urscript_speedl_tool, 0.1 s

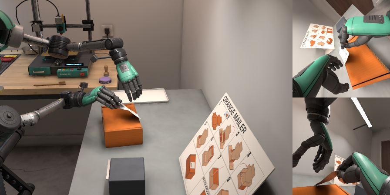R -116 562 1192, 89 42 -15, 34 -87 -36, 0, tips 15 44 122, 22 50 126, 4 48 124, -12 44 120, -27 49 110. L -76 570 1288, 20 97 16, -34 -8 94, 56, tips 15 -12 125, 21 -82 125, 4 -82 125, -13 -83 121, -28 -85 109. Base. Camera 1571, 0 41 91, 100 1 0

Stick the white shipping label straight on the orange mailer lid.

speedl(in_tool([-0.007, -0.001, -0.011, 0.12, 0.05, 0.29]), a=5) # right
rq_move(255) # right
set_thumb([0.000, 0.000, 0.000]) # right
set_index([0.000, 0.000, 0.000]) # right
set_middle([0.000, 0.000, 0.000]) # right
set_ring([0.000, 0.000, 0.000]) # right
set_little([0.000, 0.000, 0.000]) # right
speedl(in_tool([0.000, 0.000, 0.000, 0.00, 0.00, 0.00]), a=5) # left
rq_move(107) # left
set_thumb([0.000, 0.000, 0.000]) # left
set_index([0.000, 0.000, 0.000]) # left
set_middle([0.000, 0.000, 0.000]) # left
set_ring([0.000, 0.000, 0.000]) # left
set_little([0.000, 0.000, 0.000]) # left
set_base([0.000, 0.000, 0.00])
